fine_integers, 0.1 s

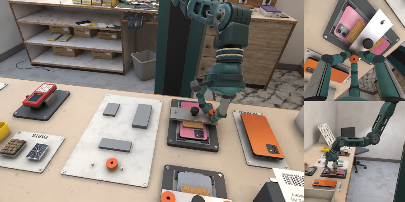R 424 269 856, -8 -3 -100, -92 -38 8, 24, tips 0 -20 153, 16 9 154, -19 11 153. Base. Camera 891 276 1208, -74 -31 -60, -41 91 3
42365,26934,85551,25529,-17059,-718,2384,0,-2022,15271,1618,934,15365,-1884,1088,15271,0,0,0

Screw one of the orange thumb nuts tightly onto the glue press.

42323,26963,85453,21608,-21889,-975,586,0,-428,14415,-574,-311,13907,330,-170,13925,-17,0,-4
